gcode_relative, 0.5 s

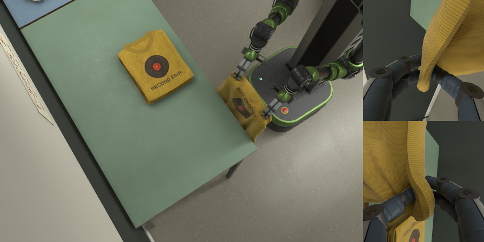R 536 -15 1004, 84 36 -41, 37 16 91, 5, tips 0 -13 144, 12 8 147, -12 11 146. L 535 212 1004, 89 19 -41, -40 -9 -91, 4, tips 0 12 147, 12 -8 148, -12 -10 148. Base. Camera 1145 485 2715, -15 -26 -96, -84 54 -1

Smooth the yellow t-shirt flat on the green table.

T1 G91 G1 X0.7 Y-0.3 Z-9.6 A0.0 B0.0 C0.0 S0.0
T2 G91 G1 X-0.3 Y0.1 Z-9.7 A0.0 B0.0 C0.0 S0.0
